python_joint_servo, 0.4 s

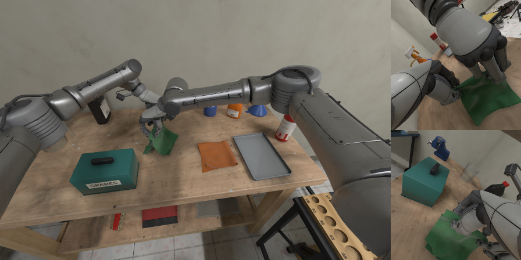R joints 86 34 -84 96 88 -40 2, 641 98 267, 1 2 -100, 22 98 2, 1, tips 18 45 132, 25 62 135, 6 61 134, -11 47 60. L joints 78 33 -63 58 116 -76 -67, 740 77 267, -1 -2 -100, 21 98 -2, 1, tips 18 -44 133, 25 -61 135, 7 -62 135, -11 -47 60. Torso joints 749. Base. Head -8 42. Camera 141 -11 733, 73 -10 -67, -14 -99 0
right.servo_j([1.503, 0.586, -1.469, 1.670, 1.540, -0.696, 0.036])
right.gripper.move(0.001)
right.move_thumb(0.018, 0.045, 0.132)
right.move_index(0.025, 0.062, 0.135)
right.move_middle(0.006, 0.061, 0.134)
right.move_ring(-0.011, 0.047, 0.060)
left.servo_j([1.370, 0.579, -1.101, 1.019, 2.023, -1.326, -1.164])
left.gripper.move(0.001)
left.move_thumb(0.018, -0.044, 0.133)
left.move_index(0.025, -0.061, 0.135)
left.move_middle(0.007, -0.062, 0.135)
left.move_ring(-0.011, -0.047, 0.060)
torso.move(0.749)
base.move(0.000, 0.000, 0.000)
head.move(-0.138, 0.734)

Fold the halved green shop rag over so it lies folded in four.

right.servo_j([1.531, 0.614, -1.436, 1.704, 1.580, -0.730, 0.026])
right.gripper.move(0.000)
right.move_thumb(0.018, 0.055, 0.128)
right.move_index(0.024, 0.054, 0.132)
right.move_middle(0.006, 0.055, 0.131)
left.servo_j([1.387, 0.623, -1.087, 1.096, 2.029, -1.326, -1.092])
left.gripper.move(0.000)
left.move_thumb(0.019, -0.056, 0.128)
left.move_index(0.024, -0.054, 0.133)
left.move_middle(0.006, -0.054, 0.131)
